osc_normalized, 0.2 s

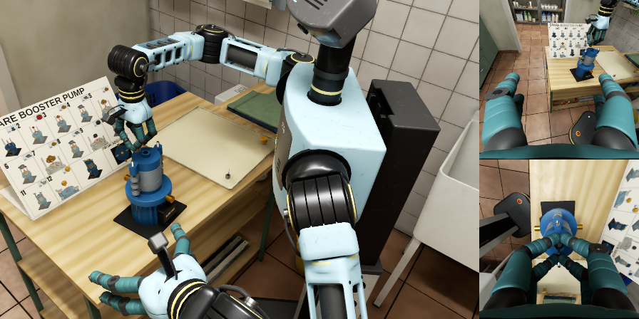R 471 -111 1066, 0 -1 -100, 88 -47 1, 0, tips 19 -5 130, 19 8 130, -19 4 130, -19 -7 130. L 339 335 1182, 59 -68 -43, -73 -68 8, 112, tips 19 66 131, 19 -66 131, -19 -66 131, -19 66 131. Base. Camera 220 686 1670, -1 -78 -62, -100 -4 8

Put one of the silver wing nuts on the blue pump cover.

[0.001, 0.009, 0.004, 0.010, 0.005, 0.008, 1.00, 0.000, -0.044, 0.038, 0.000, 0.056, 0.069, 0.000, 0.060, 0.079, 0.000, -0.058, 0.067, 0.000, 0.000, 0.000, 0.000, 0.000, 0.000, -1.00, 0.000, 0.000, 0.000, 0.000, 0.000, 0.000, 0.000, 0.000, 0.000, 0.000, 0.000, 0.000, 0.000, 0.000, 0.000]
